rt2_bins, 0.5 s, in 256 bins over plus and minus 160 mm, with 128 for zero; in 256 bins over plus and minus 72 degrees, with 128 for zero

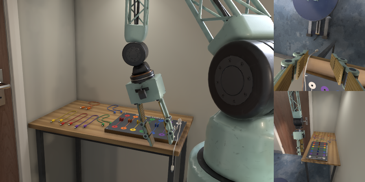R 305 -382 854, -30 -7 -95, 95 -2 -30, 64. Base. Camera 85 531 1284, 32 -91 -25, -94 -34 3

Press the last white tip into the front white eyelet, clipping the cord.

0 128 130 126 128 128 128 162 128 128 128
